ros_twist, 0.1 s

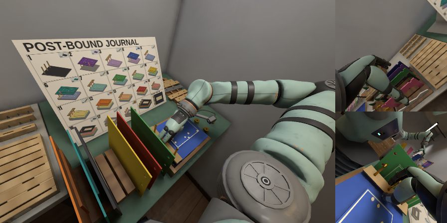R 328 -252 71, -1 31 -95, -6 95 31, 23, tips 14 22 104, 17 58 105, 3 57 106. L 430 270 233, 0 0 -100, -100 0 0, 81, tips 13 10 103, 18 -89 104, 3 -90 105. Base. Head -44 32. Camera 221 -62 413, 41 -60 -69, -66 -72 22

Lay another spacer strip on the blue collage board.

right_twist: {linear: {x: -0.007, y: 0.004, z: -0.003}, angular: {x: 0.06, y: 0.07, z: 0.01}}
right_gripper: {position: 0.008}
right_thumb: {thumb_x: 0.003, thumb_y: -0.068, thumb_z: 0.034}
right_index: {index_x: 0.001, index_y: 0.043, index_z: 0.018}
right_middle: {middle_x: 0.002, middle_y: 0.034, middle_z: 0.016}
left_twist: {linear: {x: 0.000, y: 0.000, z: 0.000}, angular: {x: 0.00, y: 0.00, z: 0.00}}
left_gripper: {position: 0.081}
left_thumb: {thumb_x: 0.000, thumb_y: 0.000, thumb_z: 0.000}
left_index: {index_x: 0.000, index_y: 0.000, index_z: 0.000}
left_middle: {middle_x: 0.000, middle_y: 0.000, middle_z: 0.000}
cmd_vel: {linear: {x: 0.000, y: 0.000}, angular: {z: 0.00}}
head: {pan: 0.00, tilt: 0.00}
